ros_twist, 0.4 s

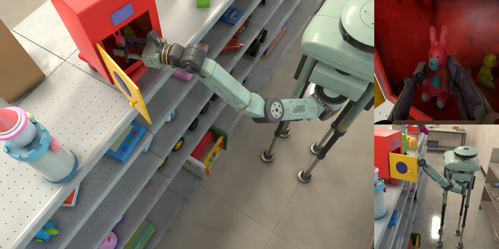R 668 -638 384, 28 -96 -5, -96 -28 -3, 37. Camera 1086 -26 1102, -36 -33 -88, -56 82 -8

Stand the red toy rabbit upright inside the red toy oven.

twist: {linear: {x: 0.003, y: 0.001, z: -0.025}, angular: {x: 0.00, y: 0.00, z: 0.00}}
gripper: {position: 0.000}
